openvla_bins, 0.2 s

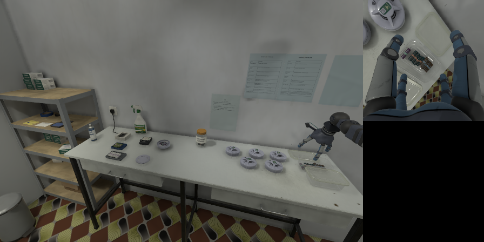R 796 158 979, 8 66 74, 96 15 -24, 127, tips 0 -65 154, 78 1 151, 0 78 151, -78 0 151. Base. Camera 693, -2 -92 -40

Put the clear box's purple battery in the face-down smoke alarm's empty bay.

128 128 128 128 128 128 0 128 178 108 103 130 129 127 103 129 153 130 129 128 128 128
